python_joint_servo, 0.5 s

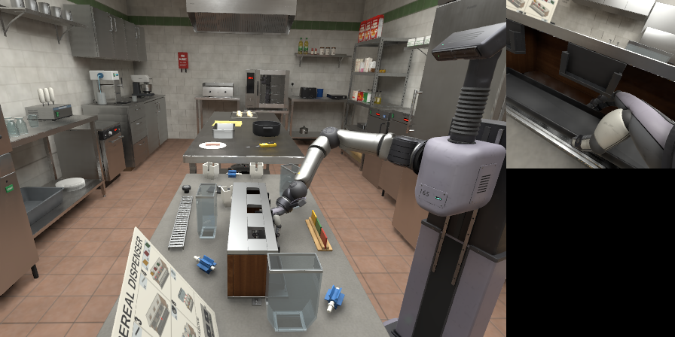R joints 99 68 51 104 -162 -21 123, 559 -231 30, 29 46 -84, 93 -36 12, 51, tips 11 9 104, 20 72 105, 5 73 105, -9 37 47. Torso joints 736. Base. Camera 929 504 563, -37 -87 -33, -92 39 2
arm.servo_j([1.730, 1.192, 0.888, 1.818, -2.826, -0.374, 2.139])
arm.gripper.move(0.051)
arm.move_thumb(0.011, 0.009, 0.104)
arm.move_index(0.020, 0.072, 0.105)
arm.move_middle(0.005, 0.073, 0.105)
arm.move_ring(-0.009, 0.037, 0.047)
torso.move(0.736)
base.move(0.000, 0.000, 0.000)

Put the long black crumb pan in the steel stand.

arm.servo_j([1.674, 1.212, 0.957, 1.826, -2.732, -0.383, 2.033])
arm.gripper.move(0.037)
arm.move_thumb(0.015, 0.049, 0.091)
arm.move_index(0.018, 0.051, 0.102)
arm.move_middle(0.005, 0.051, 0.100)
torso.move(0.737)
